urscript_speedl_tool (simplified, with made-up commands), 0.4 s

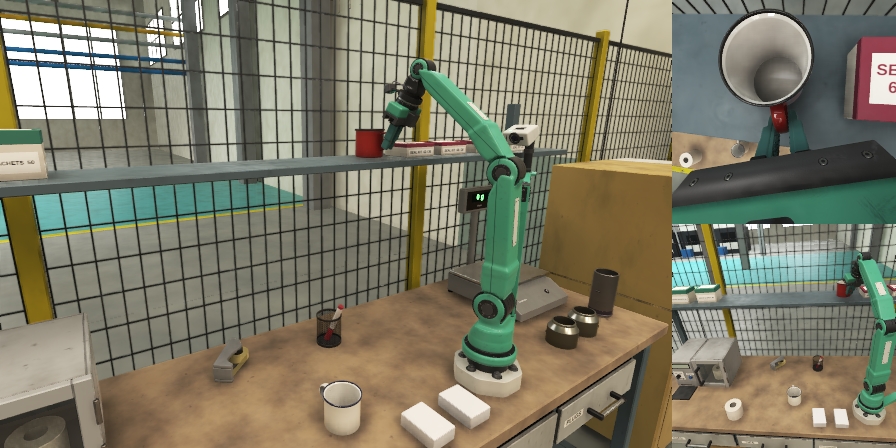R 150 66 1175, -35 89 29, 64 0 77, 13. Camera 678, 0 25 97, 100 0 0

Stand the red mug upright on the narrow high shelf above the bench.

speedl(in_tool([0.000, -0.001, 0.005, 0.01, -0.02, -0.01]), a=5)
rq_move(181)
